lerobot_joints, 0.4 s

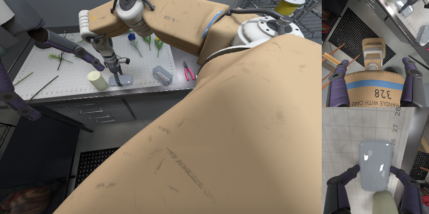R joints 91 8 -127 44 -63 26 -2, 513 -250 16, 0 0 -100, -71 71 0, 69, tips 0 -44 146, 0 42 146. L joints 158 -17 -116 81 -40 69 -64, 281 -41 355, 0 0 -100, 0 -100 0, 126, tips 0 75 146, 0 -74 147. Torso joints 565. Camera 56 -51 532, 26 -35 -90, -79 -61 0
{"right_j1.pos": 91.4, "right_j2.pos": 7.8, "right_j3.pos": -126.9, "right_j4.pos": 44.2, "right_j5.pos": -62.9, "right_j6.pos": 25.9, "right_j7.pos": -2.5, "right_grip.pos": 55, "right_thumb_x.pos": 0.0, "right_thumb_y.pos": -44.2, "right_thumb_z.pos": 146.1, "right_index_x.pos": 0.0, "right_index_y.pos": 41.6, "right_index_z.pos": 146.4, "left_j1.pos": 158.0, "left_j2.pos": -17.0, "left_j3.pos": -115.9, "left_j4.pos": 81.1, "left_j5.pos": -40.4, "left_j6.pos": 69.3, "left_j7.pos": -64.0, "left_grip.pos": 100, "left_thumb_x.pos": 0.0, "left_thumb_y.pos": 74.6, "left_thumb_z.pos": 146.0, "left_index_x.pos": 0.0, "left_index_y.pos": -74.1, "left_index_z.pos": 146.5, "t1.pos": 565.3}

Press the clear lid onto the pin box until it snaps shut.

{"right_j1.pos": 93.1, "right_j2.pos": 8.6, "right_j3.pos": -126.0, "right_j4.pos": 46.1, "right_j5.pos": -64.2, "right_j6.pos": 25.6, "right_j7.pos": -2.3, "right_grip.pos": 43, "right_thumb_x.pos": 0.0, "right_thumb_y.pos": -26.8, "right_thumb_z.pos": 144.2, "right_index_x.pos": 0.0, "right_index_y.pos": 16.9, "right_index_z.pos": 142.5, "left_j1.pos": 158.0, "left_j2.pos": -17.0, "left_j3.pos": -115.9, "left_j4.pos": 81.1, "left_j5.pos": -40.4, "left_j6.pos": 69.3, "left_j7.pos": -64.0, "left_grip.pos": 100, "left_thumb_x.pos": 0.0, "left_thumb_y.pos": 74.6, "left_thumb_z.pos": 146.0, "left_index_x.pos": 0.0, "left_index_y.pos": -74.1, "left_index_z.pos": 146.5, "t1.pos": 565.3}
